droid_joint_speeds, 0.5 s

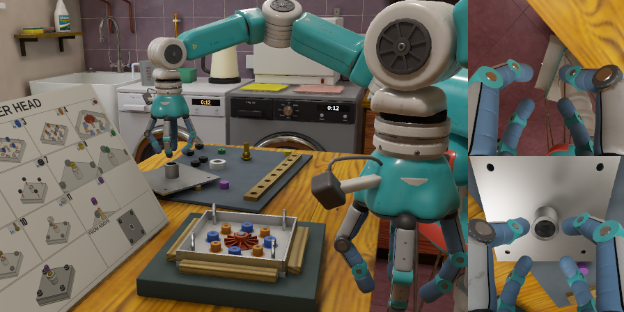R joints 112 76 -115 82 -63 75 34, 519 -432 94, 0 1 -100, -97 26 0, 44, tips 0 -29 123, 29 0 123, 0 29 123, -29 0 123. L joints 137 83 -123 122 -62 73 23, 379 301 146, 1 0 -100, 88 -47 1, 38, tips 0 25 123, 25 0 123, 0 -26 123, -25 0 123. Torso joints 331. Base. Camera 606 666 383, -20 -94 -27, -98 21 -1

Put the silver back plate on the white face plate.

[-0.04, -0.01, 0.00, 0.00, -0.01, -0.04, 0.00, 0.65, 0.000, 0.000, 0.000, 0.000, 0.000, 0.000, 0.000, 0.000, 0.000, 0.000, 0.000, 0.000, 0.00, 0.00, 0.00, 0.00, 0.00, 0.00, 0.00, 0.70, 0.000, 0.000, 0.000, 0.000, 0.000, 0.000, 0.000, 0.000, 0.000, 0.000, 0.000, 0.000, 0.000, 0.000, 0.000, 0.000]
